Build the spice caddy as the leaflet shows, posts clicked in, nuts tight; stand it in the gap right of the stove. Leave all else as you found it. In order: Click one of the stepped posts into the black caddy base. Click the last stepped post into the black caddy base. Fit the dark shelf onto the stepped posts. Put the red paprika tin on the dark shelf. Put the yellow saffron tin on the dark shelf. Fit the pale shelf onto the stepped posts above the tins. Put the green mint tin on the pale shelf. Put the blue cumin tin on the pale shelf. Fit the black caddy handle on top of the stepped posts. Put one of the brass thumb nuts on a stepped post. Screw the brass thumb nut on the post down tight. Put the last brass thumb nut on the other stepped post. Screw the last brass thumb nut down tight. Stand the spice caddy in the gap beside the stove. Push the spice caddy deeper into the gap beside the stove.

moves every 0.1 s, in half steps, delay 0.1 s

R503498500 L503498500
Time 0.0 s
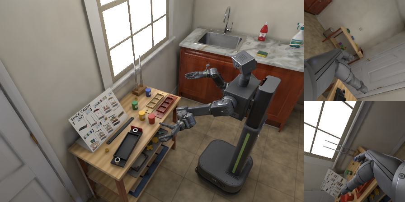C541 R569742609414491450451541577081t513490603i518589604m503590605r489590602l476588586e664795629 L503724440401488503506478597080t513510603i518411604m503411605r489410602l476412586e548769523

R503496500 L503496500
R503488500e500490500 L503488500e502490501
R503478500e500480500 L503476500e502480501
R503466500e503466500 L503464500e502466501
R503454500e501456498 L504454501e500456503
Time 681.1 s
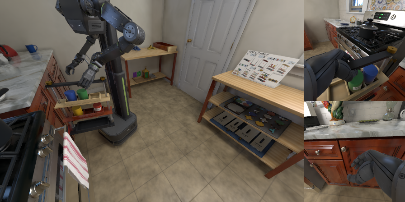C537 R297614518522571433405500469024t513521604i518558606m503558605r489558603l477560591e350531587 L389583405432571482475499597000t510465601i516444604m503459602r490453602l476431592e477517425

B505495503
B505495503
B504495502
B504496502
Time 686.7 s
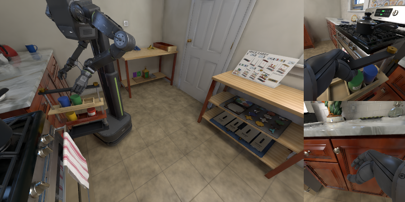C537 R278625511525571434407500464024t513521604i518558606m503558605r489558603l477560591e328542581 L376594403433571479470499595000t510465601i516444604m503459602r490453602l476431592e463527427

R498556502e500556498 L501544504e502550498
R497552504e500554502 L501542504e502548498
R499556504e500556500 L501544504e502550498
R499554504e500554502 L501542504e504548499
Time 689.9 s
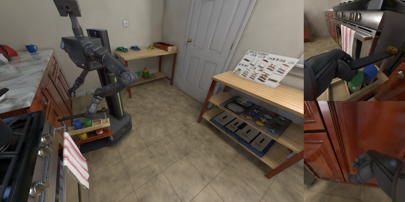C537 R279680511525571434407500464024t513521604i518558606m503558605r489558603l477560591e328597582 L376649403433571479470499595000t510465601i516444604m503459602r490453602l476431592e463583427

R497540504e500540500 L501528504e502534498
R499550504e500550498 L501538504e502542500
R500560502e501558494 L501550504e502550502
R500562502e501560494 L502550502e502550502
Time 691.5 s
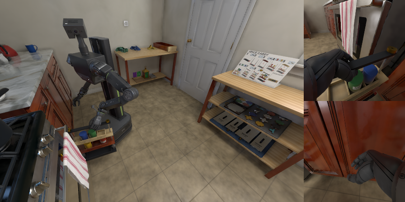C537 R278713511525571434407500464024t513521604i518558606m503558605r489558603l477560591e328630581 L376683403433571479470499595000t510465601i516444604m503459602r490453602l476431592e462615427

R500558502e500558500 L502546502e502548498
R500554502e500554500 L502542502e504548499
R500554502e500554500 L502542502e504546499
R500554502e500554500 L502542502e504546499
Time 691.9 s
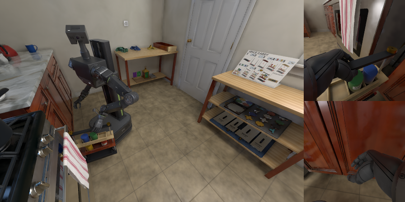C537 R278723511525571434407500464024t513521604i518558606m503558605r489558603l477560591e328639581 L376692403433571479470499595000t510465601i516444604m503459602r490453602l476431592e462625427

R498554502e498554500 L502542502e502546498
R498554500e500554500 L502542502e502546498
R500554500e500554500 L502542502e502546498
R500552502e500552500 L501540504e504546499
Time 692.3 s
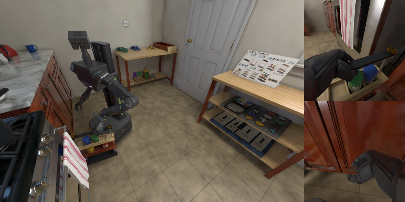C537 R278731511525571434407500464024t513521604i518558606m503558605r489558603l477560591e328648581 L376701403433571479470499595000t510465601i516444604m503459602r490453602l476431592e462634427

R500552502e500552500 L501540504e504544499
R500548502e500550502 L502536502e504542499
R500542502e497544508 L502530502e505538495
R500530502e497534510 L504520503e505528495
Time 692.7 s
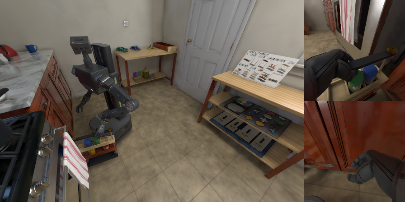C537 R278740511525571434407500464024t513521604i518558606m503558605r489558603l477560591e328657581 L376709403433571479470499595000t510465601i516444604m503459602r490453602l476431592e462642427

R500520502 Le502522498
R500510502
hold
hold
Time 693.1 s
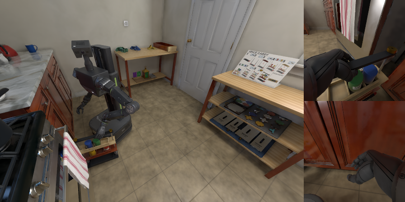C537 R278744511525571434407500464024t513521604i518558606m503558605r489558603l477560591e328661582 L376713403433571479470500595000t510465601i516444604m503459602r490453602l476431592e463647427

L500490502
L491494505498496502500
L481498506498490502500e489542525
L473502505498488502500e483558538
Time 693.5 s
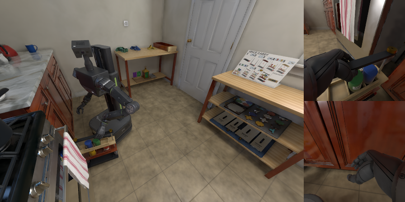C537 R278744511525571434407500464024t513521604i518558606m503558605r489558603l477560591e328661582 L375714403433571478469499595000t510465601i516444604m503459602r490453602l476431592e462649428

L473508503497486504500e482564548
L478514499497486504500e479562552
L484520498497484504500e479560556
L497524496498480502500e479552556
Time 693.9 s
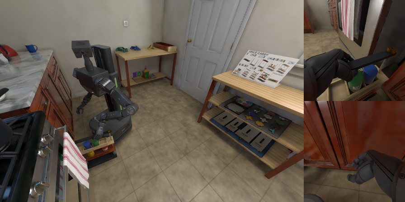C537 R278744511525571434407500464024t513521604i518558606m503558605r489558603l477560591e328661582 L371716403434571474462499593000t510465601i516444604m503459602r490453602l476431592e460658434

L507524495498478502500e481544556
L515520494496480501500e487532551
L517512496496486501500e493522541
L514502498496492501500
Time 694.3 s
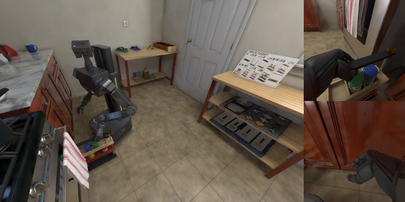C537 R278744511525571434407500464024t513521604i518558606m503558605r489558603l477560591e328661582 L371722402438571466452499588000t510465601i516444604m503459602r490453602l476431592e457666443

hold
hold
hold
hold
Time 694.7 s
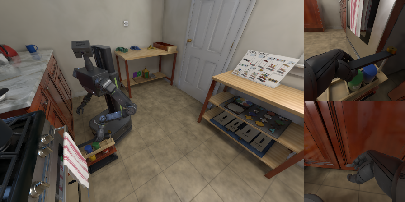C537 R278744511525571434407500464024t513521604i518558606m503558605r489558603l477560591e328661582 L373724401439571464449500586000t510465601i516444604m503459602r490453602l476431592e456667446

hold
hold
hold
hold
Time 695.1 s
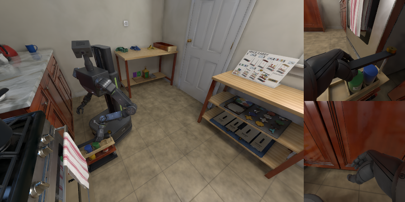C537 R278744511525571434407500464024t513521604i518558606m503558605r489558603l477560591e328661582 L373724401439571464449500586000t511465601i516444604m503460602r490453602l476431592e456667446

hold
hold
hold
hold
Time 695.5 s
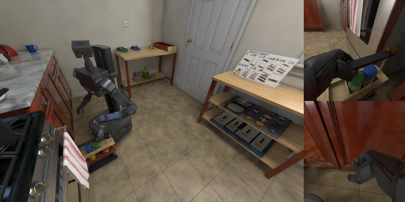C537 R278744511525571434407500464024t513521604i518558606m503558605r489558603l477560591e328661582 L373724401439571464449500586000t510465601i516444604m503459602r490453602l476431592e456667446

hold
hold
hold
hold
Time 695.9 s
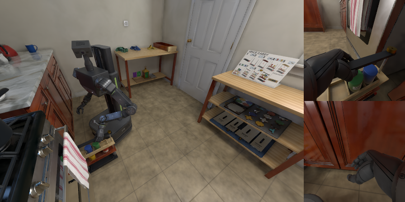C537 R278744511525571434407500464024t513521604i518558606m503558605r489558603l477560591e328661582 L373724401439571464449500586000t510465600i516444604m503460602r490453602l476431592e456667446

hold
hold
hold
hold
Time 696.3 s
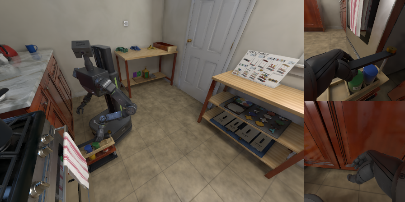C537 R278744511525571434407500464024t513521604i518558606m503558605r489558603l477560591e328661582 L373724401439571464449500586000t511465600i516444604m503460602r490453602l476431592e456667446

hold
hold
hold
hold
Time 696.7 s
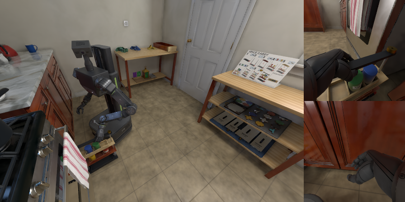C537 R278744511525571434407500464024t513521604i518558606m503558605r489558603l477560591e328661582 L373724401439571464449500586000t510465600i516444604m503459602r490453602l476431592e456667446

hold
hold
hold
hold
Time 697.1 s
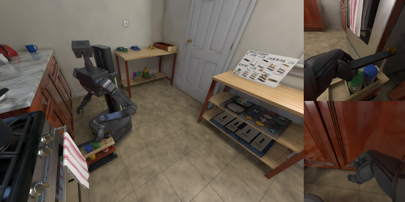C537 R278744511525571434407500464024t513521604i518558606m503558605r489558603l477560591e328661582 L373724401439571464449500586000t511464600i516444604m503460602r490453602l476431592e456667446

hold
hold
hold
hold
